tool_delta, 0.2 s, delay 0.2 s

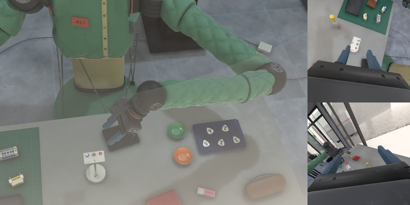R -466 1005 486, 94 7 -33, -34 23 -91, 110. L -58 1166 663, -58 80 -17, -29 0 96, 50. Camera 1411, 6 83 56, 100 -7 0

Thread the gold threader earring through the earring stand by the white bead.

done
